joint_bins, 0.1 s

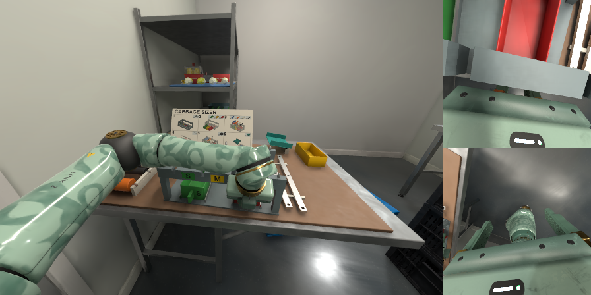R joints 160 62 -111 107 -112 138 -157, 454 -331 231, 0 0 -100, -50 -87 0, 110. L joints 116 29 -93 110 -144 111 60, 578 113 52, 41 11 -91, 27 -96 0, 26. Torso joints 154. Base. Head 25 25. Camera 241 39 396, 82 38 -43, 42 -91 0

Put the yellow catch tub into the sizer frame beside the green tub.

128 128 128 128 128 128 128 255 129 128 128 130 129 129 129 60 128 128 128 128 128 128
